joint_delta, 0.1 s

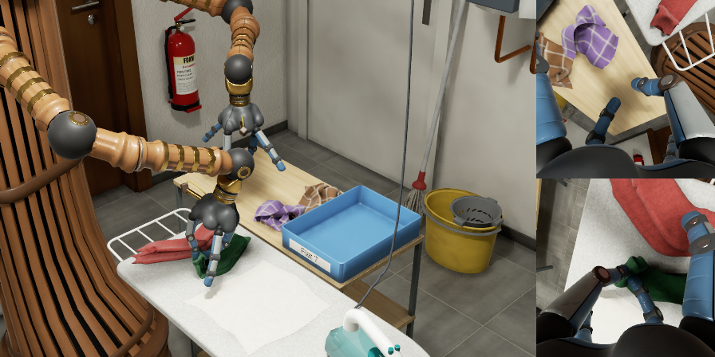R joints 21 68 -105 71 79 -92 8, 640 -127 937, -31 -27 -91, 61 67 -41, 1, tips 0 -4 179, 116 0 177, 0 16 176, -115 0 177. L joints 57 68 -104 116 64 -88 144, 568 217 1038, 0 0 -100, -15 -99 0, 34, tips 0 27 179, 146 0 157, 0 -27 179, -146 0 158. Torso joints 558. Base. Camera 1616 -1398 2124, -44 74 -52, 87 50 -2

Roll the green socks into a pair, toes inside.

R422497504390523452459499t500524483i500500500m500471481r500500500 L501500500500500500500501i500500500m500500500r500500500 B500500500
